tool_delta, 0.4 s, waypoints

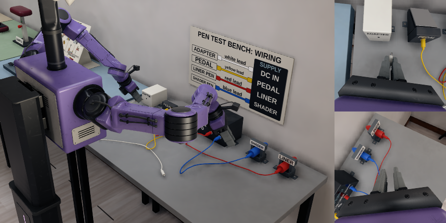R 241 854 1289, 51 86 -6, -12 0 -99, 21. L -142 939 1793, 42 87 28, 56 -1 -83, 10. Base. Camera 1023, 0 49 87, 100 0 0

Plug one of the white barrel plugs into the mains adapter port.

R500500500 L521458547509500486490 B500500500
